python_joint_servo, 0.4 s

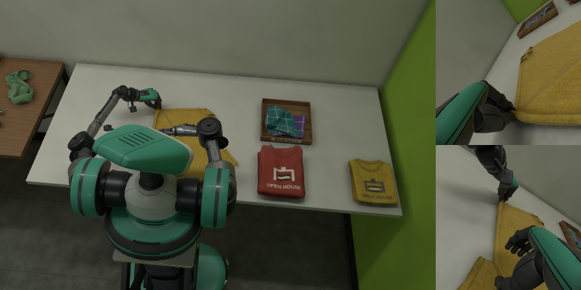R joints 92 -7 -97 91 50 -103 117, 420 145 881, 2 -1 -100, 94 -35 2, 50, tips 15 14 125, 21 79 125, 4 79 125, -12 80 122, -28 82 109. L joints 66 28 -52 52 98 -54 -61, 675 135 828, 14 -22 -96, -48 84 -26, 0, tips 18 -46 124, 22 -57 127, 5 -46 125, -13 -47 121, -27 -49 109. Torso joints 229. Base. Camera -513 -232 2262, 57 3 -82, 9 -100 2
right.servo_j([1.606, -0.121, -1.693, 1.596, 0.876, -1.800, 2.051])
right.gripper.move(0.050)
right.move_thumb(0.015, 0.014, 0.125)
right.move_index(0.021, 0.079, 0.125)
right.move_middle(0.004, 0.079, 0.125)
right.move_ring(-0.012, 0.080, 0.122)
right.move_little(-0.028, 0.082, 0.109)
left.servo_j([1.151, 0.481, -0.907, 0.901, 1.715, -0.947, -1.058])
left.gripper.move(0.000)
left.move_thumb(0.018, -0.046, 0.124)
left.move_index(0.022, -0.057, 0.127)
left.move_middle(0.005, -0.046, 0.125)
left.move_ring(-0.013, -0.047, 0.121)
left.move_little(-0.027, -0.049, 0.109)
torso.move(0.229)
base.move(0.000, 0.000, 0.000)

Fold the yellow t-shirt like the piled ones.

right.servo_j([1.458, -0.233, -1.669, 1.501, 0.765, -1.861, 2.076])
right.move_thumb(0.015, 0.014, 0.124)
right.move_middle(0.004, 0.080, 0.125)
left.servo_j([1.151, 0.480, -0.907, 0.899, 1.715, -0.946, -1.058])
left.move_thumb(0.021, -0.085, 0.101)
left.move_index(0.019, -0.029, 0.114)
left.move_middle(0.005, -0.036, 0.119)
left.move_ring(-0.013, -0.048, 0.122)
left.move_little(-0.027, -0.050, 0.109)
